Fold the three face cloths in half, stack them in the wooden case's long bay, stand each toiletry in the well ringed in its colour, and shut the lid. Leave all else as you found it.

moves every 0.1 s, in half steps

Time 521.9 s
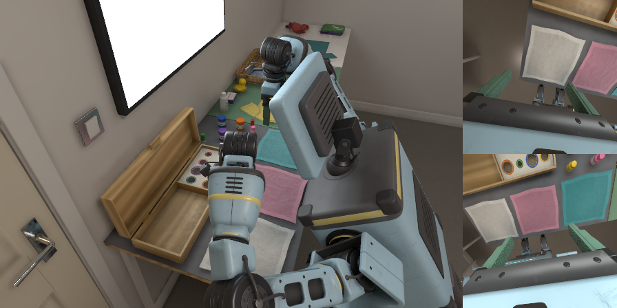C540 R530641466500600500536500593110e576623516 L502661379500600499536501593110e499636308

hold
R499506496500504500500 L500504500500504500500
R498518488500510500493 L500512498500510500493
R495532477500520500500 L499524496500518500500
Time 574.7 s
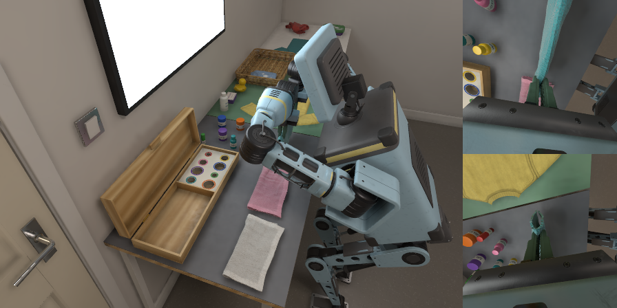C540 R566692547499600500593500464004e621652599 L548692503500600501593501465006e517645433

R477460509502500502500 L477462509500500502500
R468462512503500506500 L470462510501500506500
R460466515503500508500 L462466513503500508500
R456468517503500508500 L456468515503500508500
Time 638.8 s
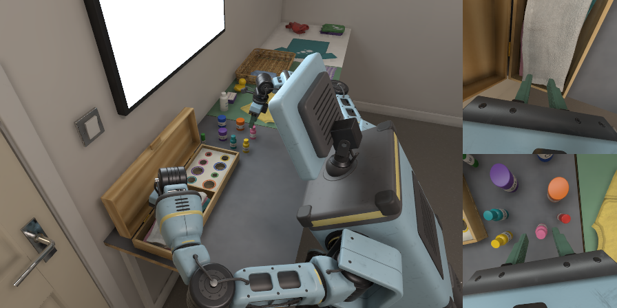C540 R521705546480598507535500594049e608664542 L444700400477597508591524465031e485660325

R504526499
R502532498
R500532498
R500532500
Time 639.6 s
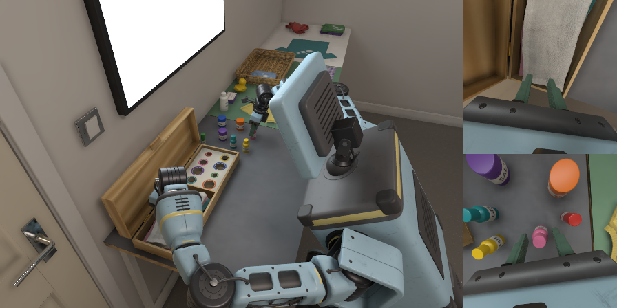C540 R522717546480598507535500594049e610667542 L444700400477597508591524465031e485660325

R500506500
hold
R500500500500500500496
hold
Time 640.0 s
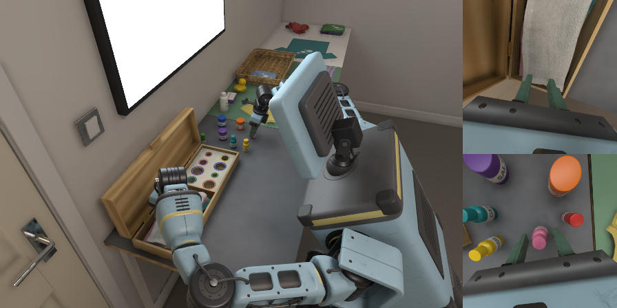C540 R522718546480598507535500594048e610667542 L444700400477597508591524465031e485660325

R500500500500500500496
hold
R500498500500500500496
hold
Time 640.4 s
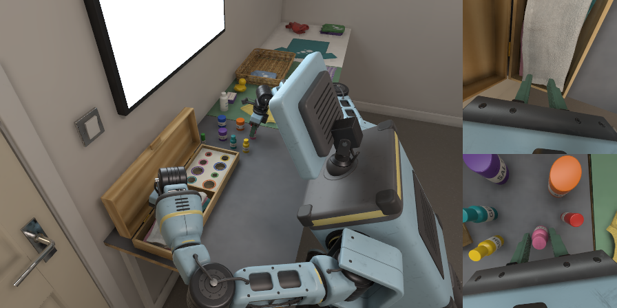C540 R522718546480598507535500594037e610667542 L444700400477597508591524465031e485660325

R500500500500500500496
hold
R500500500500500500496
hold
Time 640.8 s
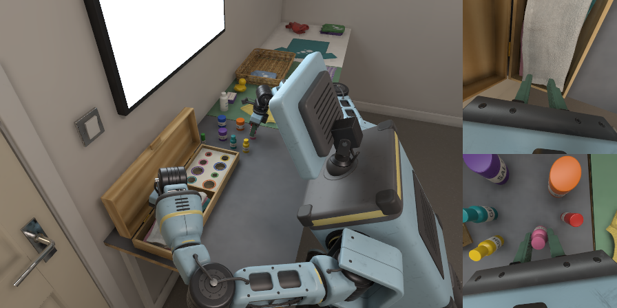C540 R522718546480598507535500594029e610667542 L444700400477597508591524465031e485660325

R500500500500500500496
hold
R500500500500500500496
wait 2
R500490500
R500478500
R500464500
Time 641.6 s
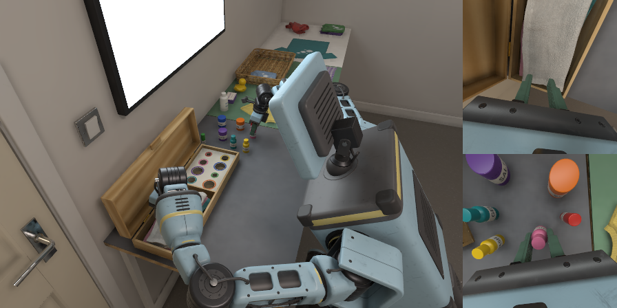C540 R522716546480598507535500594028e610667542 L444700400477597508591524465031e485660325

R500456500
R498450498
R495448495
R482446484
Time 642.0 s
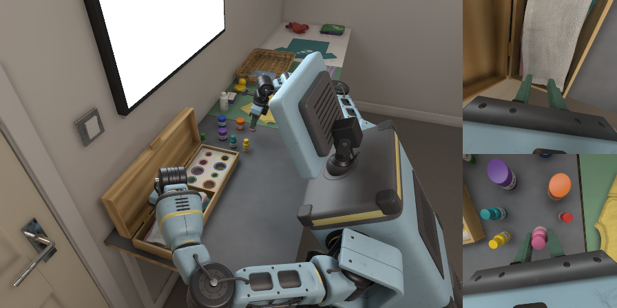C540 R521706546480598507535500594028e608664542 L444700400477597508591524465031e485660325

R469446474
R460462465 L500500500
R455482460e453474490
R446492451e445476487
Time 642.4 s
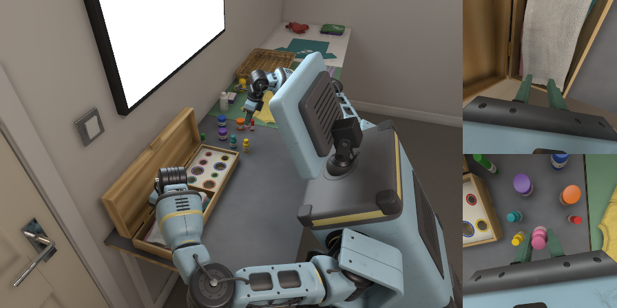C540 R513698539480598507535500594028e599659540 L444700400477597508591524465031e485660325

R437494444500500500500
R431498439
R427498436
R429498437
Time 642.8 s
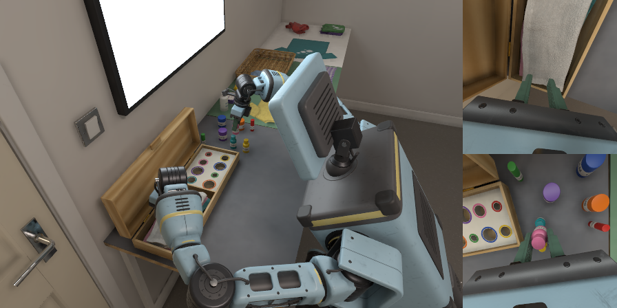C540 R501697528481598507535500594028e584656536 L444700400477597508591524465031e485660325

R429500437
R427500436
R427502436
R427504436e428490451
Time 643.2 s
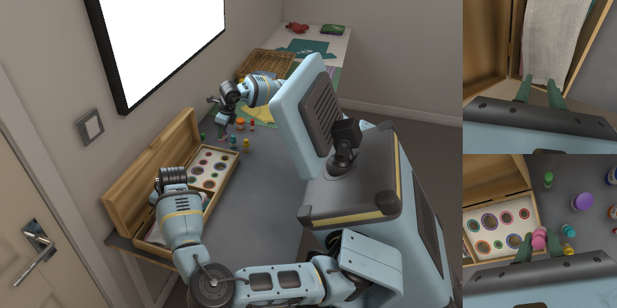C540 R483697512481598507535500594028e567654527 L444700400477597508591524465031e485660325

R429504439e428488445
R438506444
R448510451
R456516462
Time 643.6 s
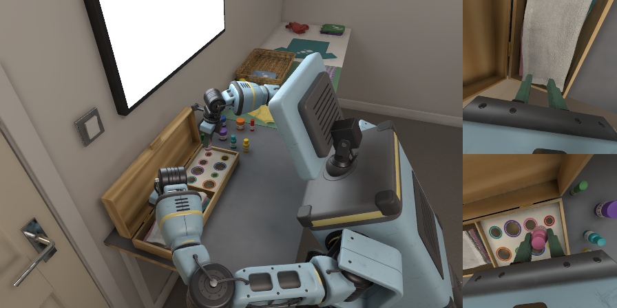C540 R469698500481598507535500594028e554653516 L444700400477597508591524465031e485660325

R466526469
R476532481
R487534490
R496532498
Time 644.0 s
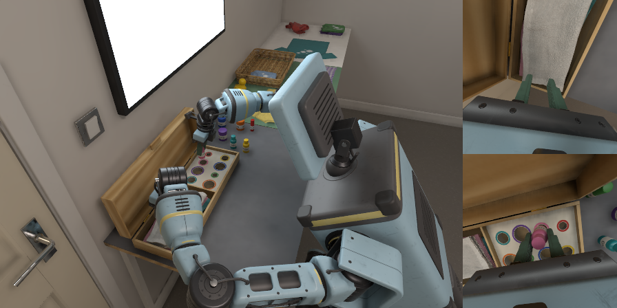C540 R464704495480598507535500594028e549657512 L444700400477597508591524465031e485660325

R500526498
R500520500
R500514500
hold
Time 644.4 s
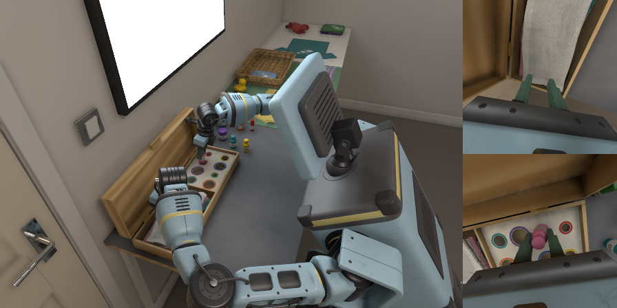C540 R464709495480598507535500594028e549659512 L444700400477597508591524465031e485660325

hold
hold
R504502502
R506504503
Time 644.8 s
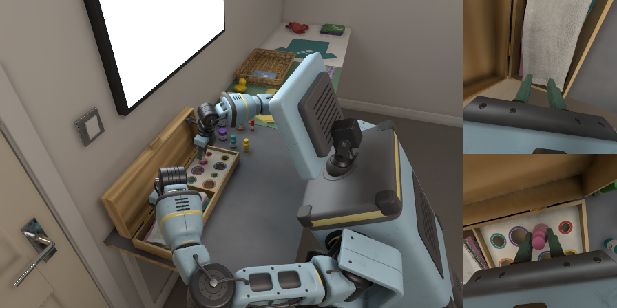C540 R464710495480598507535500594028e549659513 L444700400477597508591524465031e485660325

R506506503
R504506500
R502506500
R500506500
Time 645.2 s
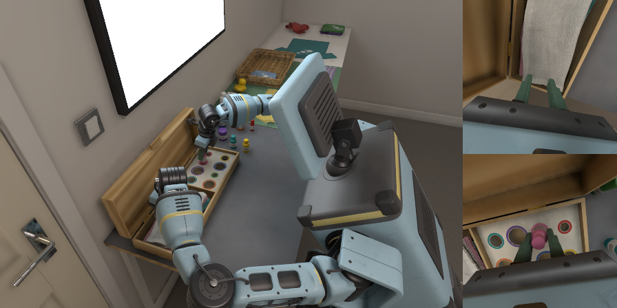C540 R465711496480598507535500594028e550660514 L444700400477597508591524465031e485660325

R500506500
R500506500
R500508500
R500510500
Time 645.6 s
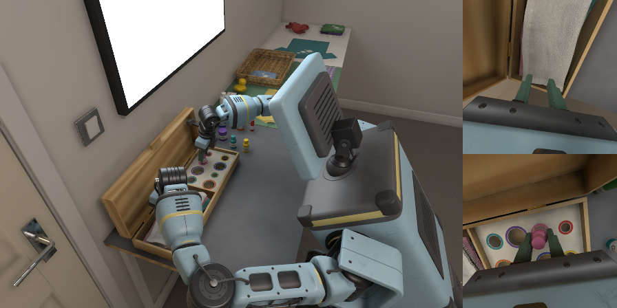C540 R465713495480598507535500594028e549660514 L444700400477597508591524465031e485660325

hold
hold
hold
R500504500
R500508500
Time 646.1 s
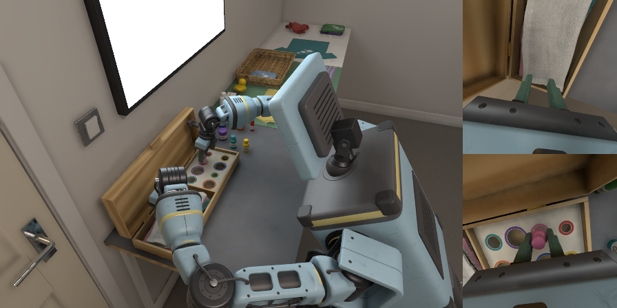C540 R465714495480598507535500594028e549661514 L444700400477597508591524465031e485660325

R500510500
R500510500
R500510500
R500510500
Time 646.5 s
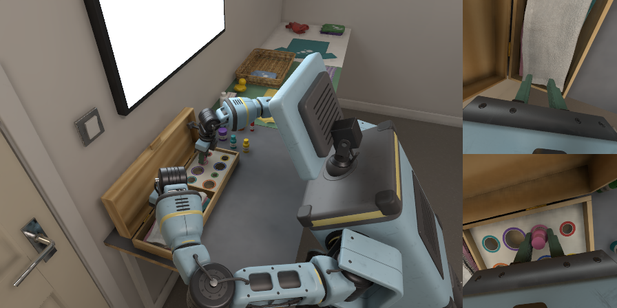C540 R465716495480598507535500594028e549662514 L444700400477597508591524465031e485660325

R500508500
hold
hold
hold
R500500500500500500510
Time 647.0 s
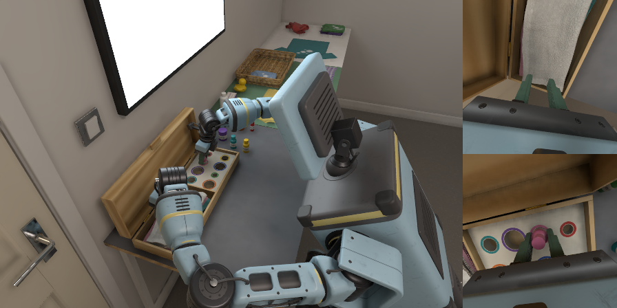C540 R465717495480598507535500594028e549662514 L444700400477597508591524465031e485660325

R500500500500500500509
hold
hold
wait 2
R500490500
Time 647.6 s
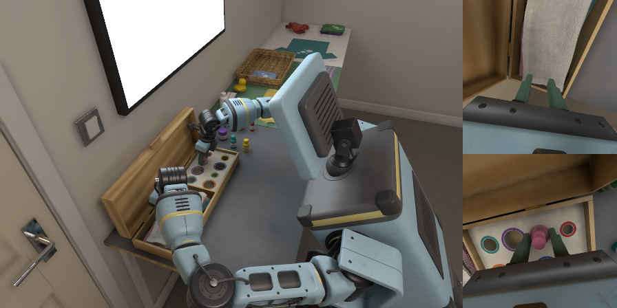C540 R465717495480598507535500594037e549662514 L444700400477597508591524465031e485660325

R500478500
R500464500
R502458500
R502456498
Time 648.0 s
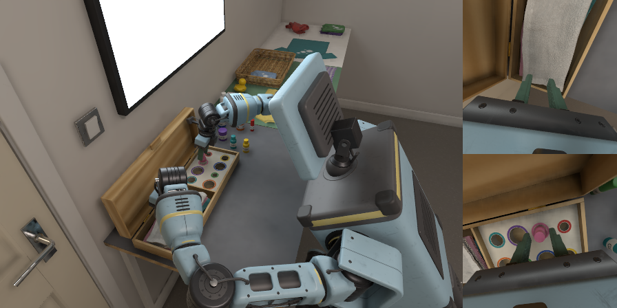C540 R465710496480598507535500594037e550659514 L444700400477597508591524465031e485660325

R504458500
R514458516
R526462532
R538474547
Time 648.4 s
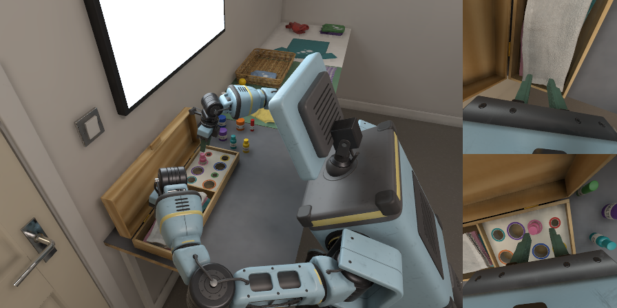C540 R469700500480598507535500594037e553655516 L444700400477597508591524465031e485660325

R547486556e547490542
R554496565e557494547
R558498570
R563502576
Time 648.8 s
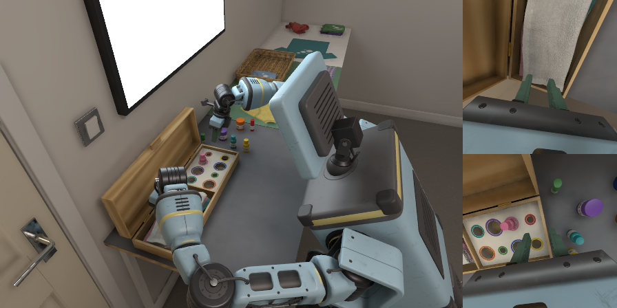C540 R481699514480598507535500594037e565654526 L444700400477597508591524465031e485660325

R566502581
R570500583
R572500584
R570502583
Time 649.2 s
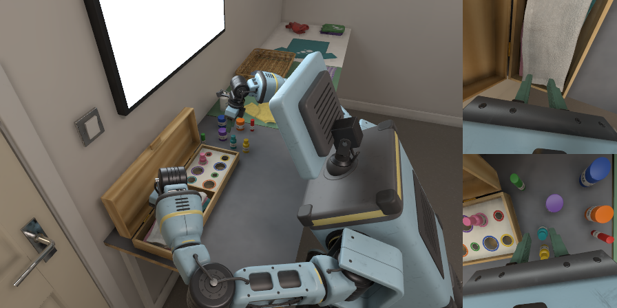C540 R494699530480598507535500594037e581657535 L444700400477597508591524465031e485660325

R568502583500500498503e569510525
R565502579e566504518
R561500574
R556502567
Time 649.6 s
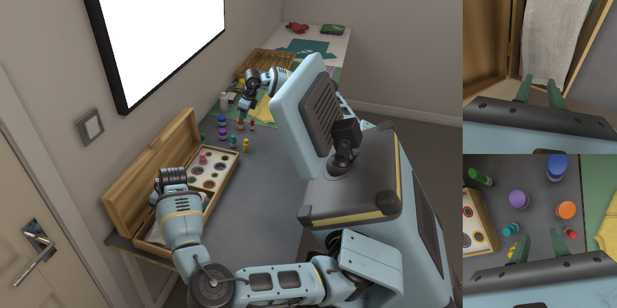C540 R509700547481598507535500594040e595659540 L444700400477597508591524465031e485660325

R549506561
R544518552
R539526545
R530526536
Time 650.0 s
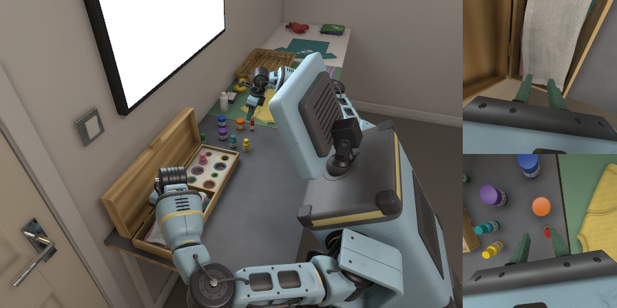C540 R518703559481598507535500594040e604663541 L444700400477597508591524465031e485660325

R519520525
R508510513
R503504504
hold
hold
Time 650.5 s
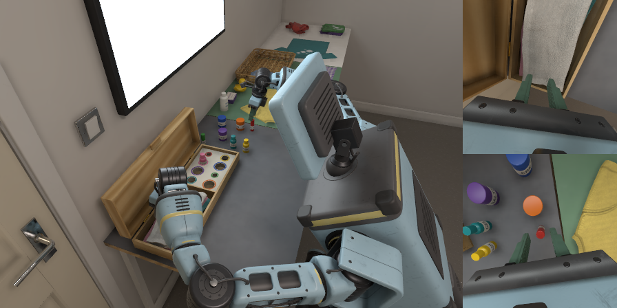C540 R521706562481598507535500594040e606664542 L444700400477597508591524465031e485660325

R502508498
R502518496
R502528498
R500532498500500502500
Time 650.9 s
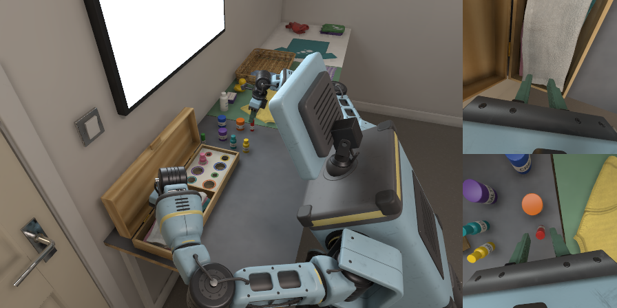C540 R522709562481598507535500594040e607665542 L444700400477597508591524465031e485660325

R500534500
R500532500
R500526500
R500518500
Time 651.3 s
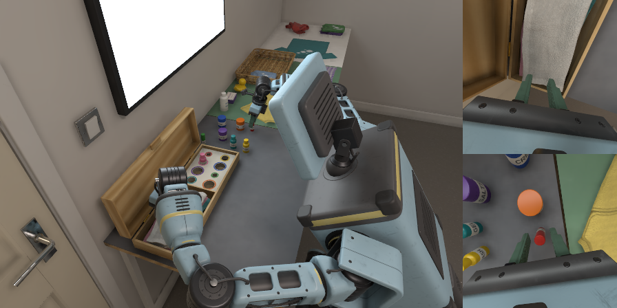C540 R522716562480598507535500594040e608667542 L444700400477597508591524465031e485660325

hold
hold
R500500500500500500496
hold
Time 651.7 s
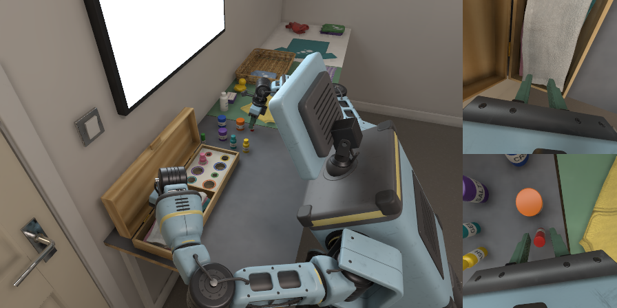C540 R522717562480598507535500594039e608668542 L444700400477597508591524465031e485660325

R500500500500500500496
hold
R500500500500500500496
hold
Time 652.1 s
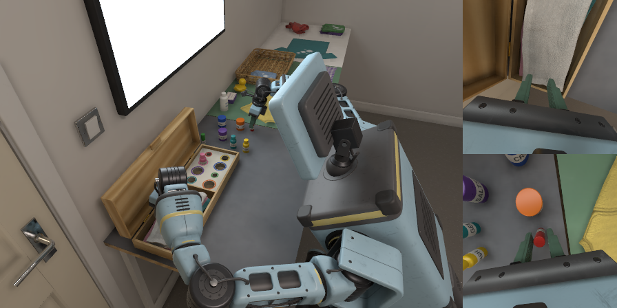C540 R522717562480598507535500594028e608668542 L444700400477597508591524465031e485660325

R500500500500500500496
hold
R500500500500500500496
hold
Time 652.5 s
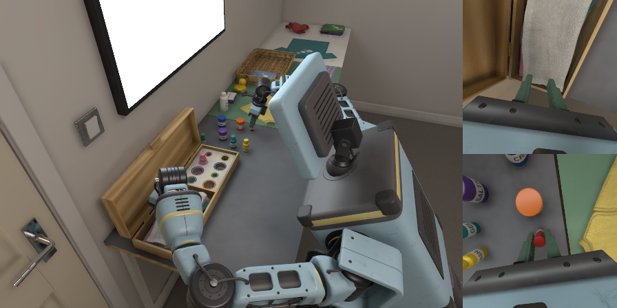C540 R522717562480598507535500594020e608668542 L444700400477597508591524465031e485660325

R500500500500500500496
hold
R500500500500500500496
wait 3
R500490500
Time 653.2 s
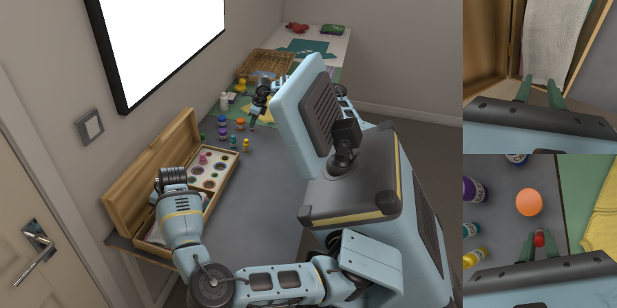C540 R522717562480598507535500594018e608668542 L444700400477597508591524465031e485660325

R500478500
R500466500e498486498
R500458500e497480496
R498450498
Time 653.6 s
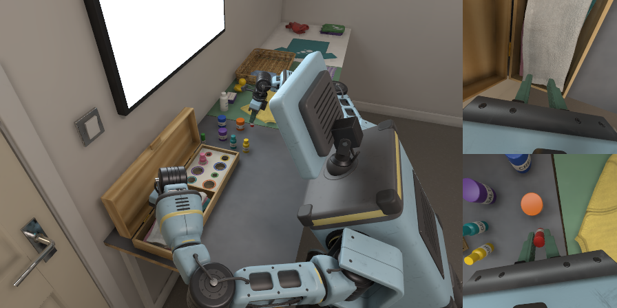C540 R522709562480598507535500594018e607665542 L444700400477597508591524465031e485660325

R497450496
R486444486
R475446475
R464462463
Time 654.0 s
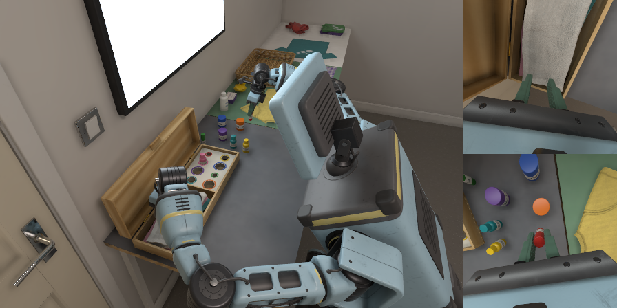C540 R518698558480598507535500594018e604661541 L444700400477597508591524465031e485660325

R457480456
R450492449
R445496443
R439496436
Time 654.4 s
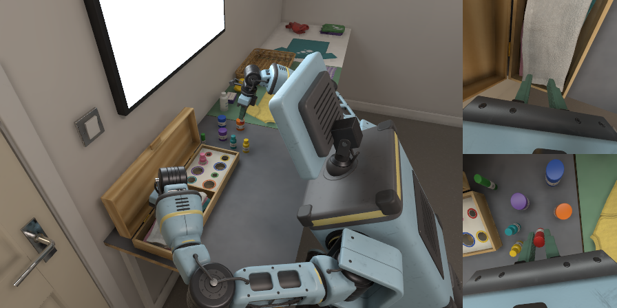C540 R507696546480598507535500594018e594659539 L444700400477597508591524465031e485660325

R434498433e438480480
R434500433
R436498433
R434500433
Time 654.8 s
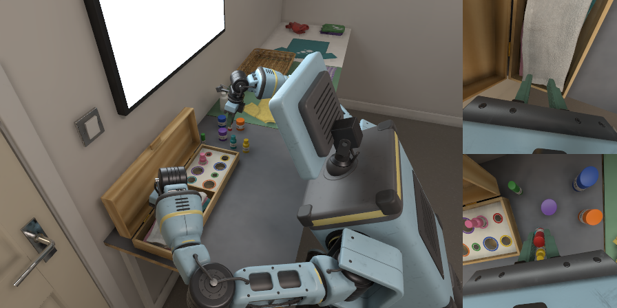C540 R492695532480598507535500594018e581656535 L444700400477597508591524465031e485660325

R434502431
R434504431500500500500
R436504435
R443506442
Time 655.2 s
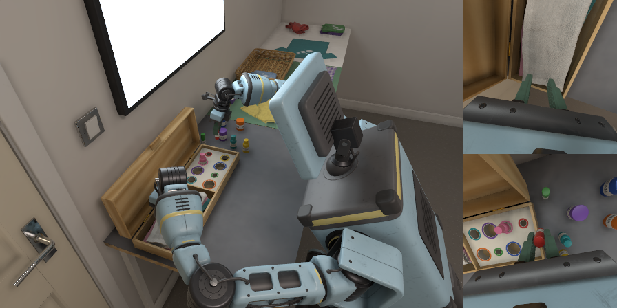C540 R478696517481598507535500594018e566655526 L444700400477597508591524465031e485660325

R452510452
R461518461
R469528470e472506478
R482534480e485504488
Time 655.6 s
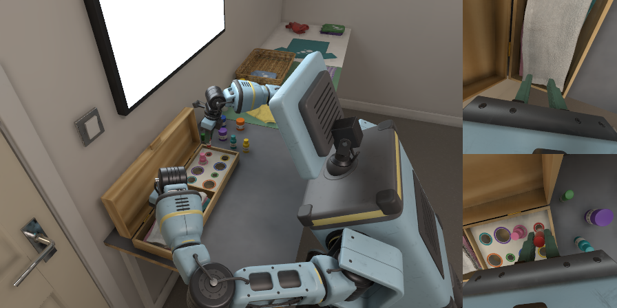C540 R470701510480598507535500594018e557656520 L444700400477597508591524465031e485660325

R491532489e492512497
R496530498e498516502
R498526500
R500520500
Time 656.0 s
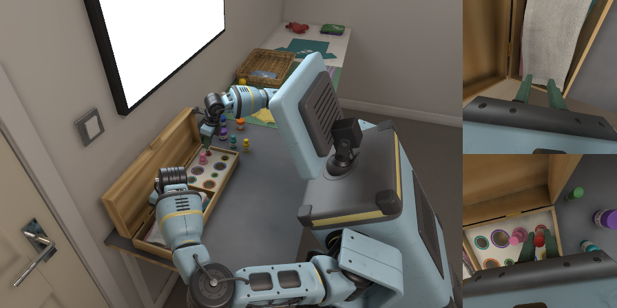C540 R469707509480598507535500594018e556658520 L444700400477597508591524465031e485660325

R500512500
R502506502
hold
R500500500
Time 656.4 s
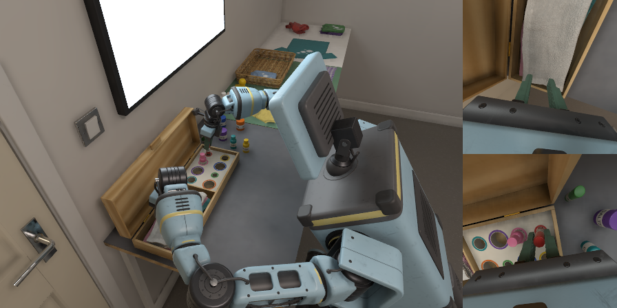C540 R470708509480598507535500594018e556659520 L444700400477597508591524465031e485660325

hold
hold
R500502500
R500504500
R500506500
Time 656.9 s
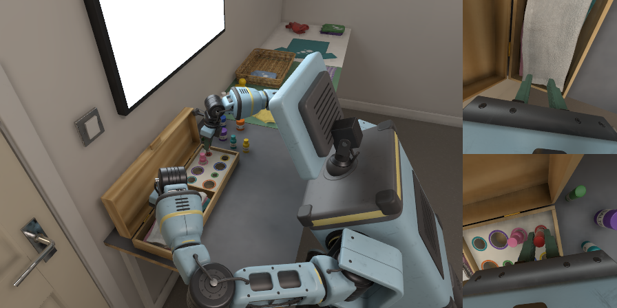C540 R469709509480598507535500594018e556659520 L444700400477597508591524465031e485660325

R500506500
R500506500
R500506500
R500508500
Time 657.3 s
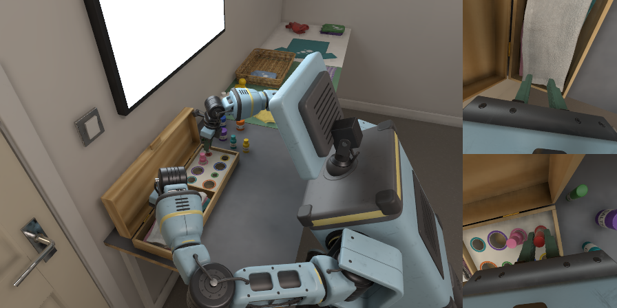C540 R469710509480598507535500594018e556660520 L444700400477597508591524465031e485660325

R500508500
R500508500
R500510500
hold
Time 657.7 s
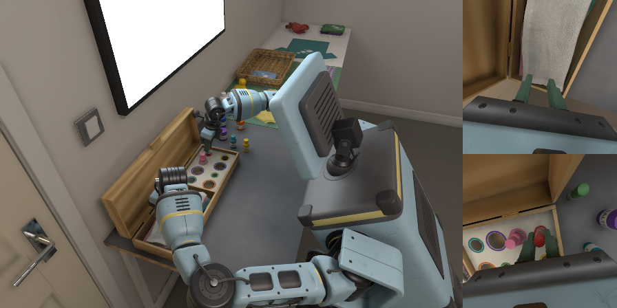C540 R470711509480598507535500594018e556660520 L444700400477597508591524465031e485660325

R500502500
hold
hold
R500504500
R500508500
